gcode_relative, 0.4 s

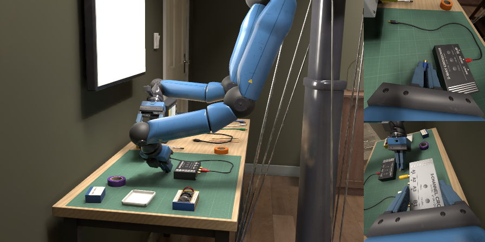R 507 -155 118, 13 77 -63, 99 -16 0, 75. L 423 43 24, -32 -66 -67, -90 44 -1, 11. Base. Camera 348 1521 481, 2 -98 -19, -100 -2 1

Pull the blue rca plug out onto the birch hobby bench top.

T1 G91 G1 X0.0 Y0.0 Z0.0 A0.0 B0.0 C0.0 S64.8
T2 G91 G1 X-0.9 Y-2.0 Z10.7 A0.0 B0.0 C0.0 S0.0
